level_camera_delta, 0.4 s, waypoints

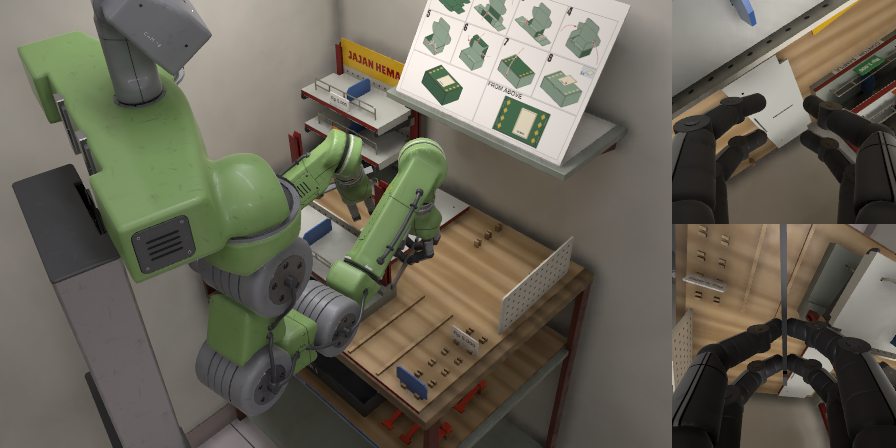R 85 969 1063, -6 97 22, -90 -14 41, 0, tips 18 -6 146, 18 7 146, -18 7 146, -18 -6 145. L -13 1013 1286, 12 86 50, -29 -45 85, 31, tips 18 24 146, 18 -23 146, -18 -23 147, -18 24 147. Base. Camera 2062, -4 64 77, 100 6 0

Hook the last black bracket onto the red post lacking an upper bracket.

R423471550487534490500t500523486i500465476m500465476r500533477 L524579578462466502501i500500500m500500500r500499499 B500500500
